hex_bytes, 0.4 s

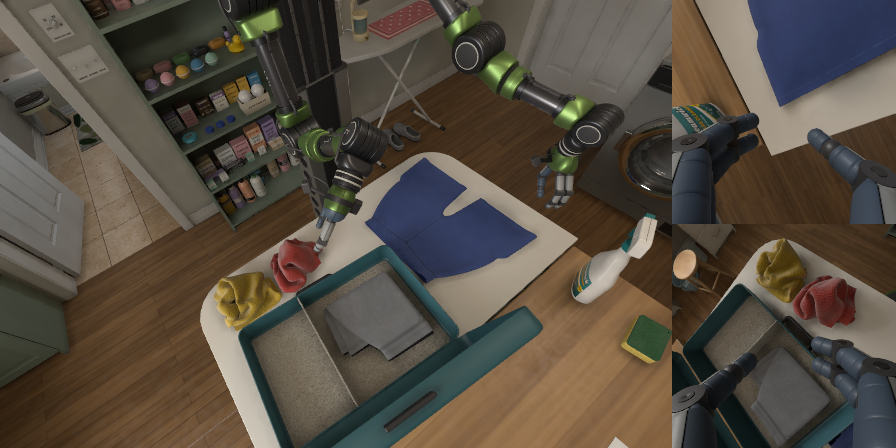R -115 605 409, -47 87 -13, 14 22 96, 54, tips 0 -36 145, 12 35 147, -12 35 147. L 505 769 590, -12 92 -38, -2 38 92, 48, tips 0 32 145, 12 -33 146, -12 -33 146. Base. Camera 895, -11 81 58, 99 13 0

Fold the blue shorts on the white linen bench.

64F80F82781376B6F79AC8007EA8078008078088008078088987068248C28E4B059918008358118007DA80F8007DA80F800800800
